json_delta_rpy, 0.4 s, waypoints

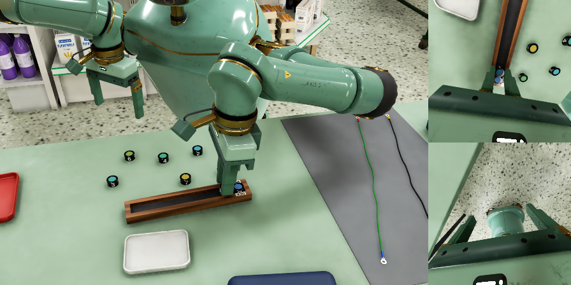R 474 -25 18, 0 0 -100, 0 -100 0, 110. L 603 326 37, 6 -8 -99, -73 -68 2, 20. Camera 1061 577 522, -68 -40 -61, -50 87 -2

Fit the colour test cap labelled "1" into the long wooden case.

{"right": {"position": {"x": -0.1, "y": 0.0, "z": 0.0}}, "left": {"position": {"x": -1.9, "y": 1.1, "z": -7.9}, "grip": 0.14}}
